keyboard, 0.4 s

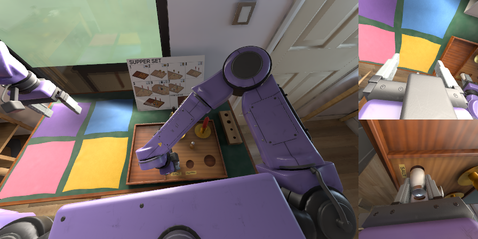R -18 567 120, 33 94 9, -24 0 97, 37. L -437 365 264, 0 100 0, 99 0 14, 94. Base. Head -8 58. Camera 630, 0 85 53, 100 0 0

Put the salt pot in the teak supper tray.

R> d1 f13 x8
